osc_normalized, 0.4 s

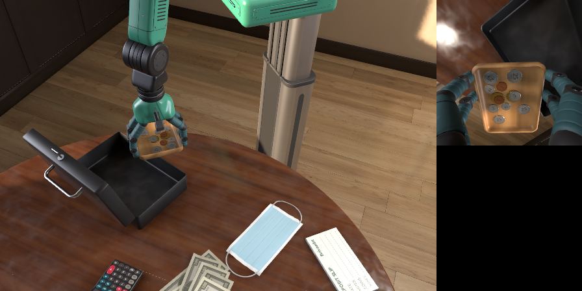R 433 305 94, -1 0 -100, 100 -4 -1, 104, tips 18 -60 147, 18 60 147, -18 60 147, -18 -60 147. Camera 556 1055 821, -25 -67 -70, -94 35 0

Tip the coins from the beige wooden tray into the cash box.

[0.390, -0.140, 0.013, 0.003, 0.002, -0.284, -0.41, 0.000, 0.000, 0.000, 0.000, 0.000, 0.000, 0.000, 0.000, 0.000, 0.000, 0.000, 0.000]
